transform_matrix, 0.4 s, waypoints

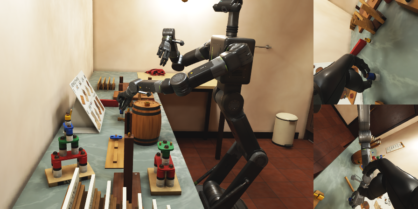R 360 -142 342, 34 12 -93, -3 99 11, 39, tips 15 20 124, 24 73 126, 6 74 126, -10 40 66, -21 39 60. L 598 -113 52, 38 0 -92, -21 98 -8, 21, tips 15 -28 124, 24 -64 126, 6 -64 125, -10 -40 66, -22 -39 60. Base. Camera 577 1632 602, -11 -95 -28, -99 10 5
right matrix: -0.941 -0.031 0.338 0.360 0.009 0.993 0.118 -0.142 -0.339 0.114 -0.934 0.342; gripper: 0.039; thumb: 0.015 0.020 0.124; index: 0.024 0.073 0.126; middle: 0.006 0.074 0.126; ring: -0.010 0.040 0.066; little: -0.021 0.039 0.060
left matrix: -0.901 -0.206 0.382 0.598 -0.221 0.975 0.003 -0.113 -0.373 -0.082 -0.924 0.052; gripper: 0.021; thumb: 0.015 -0.028 0.124; index: 0.024 -0.064 0.126; middle: 0.006 -0.064 0.125; ring: -0.010 -0.040 0.066; little: -0.022 -0.039 0.060
base: 0.000 0.000 0.000

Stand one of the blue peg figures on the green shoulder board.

right matrix: -0.941 -0.032 0.338 0.360 0.009 0.993 0.118 -0.141 -0.339 0.114 -0.934 0.342; ring: -0.010 0.040 0.065
left matrix: -0.900 -0.206 0.383 0.599 -0.222 0.975 0.002 -0.114 -0.374 -0.083 -0.924 0.041; gripper: 0.003; thumb: 0.016 -0.035 0.123; index: 0.023 -0.059 0.124; middle: 0.007 -0.060 0.124; ring: -0.010 -0.040 0.064; little: -0.021 -0.039 0.058
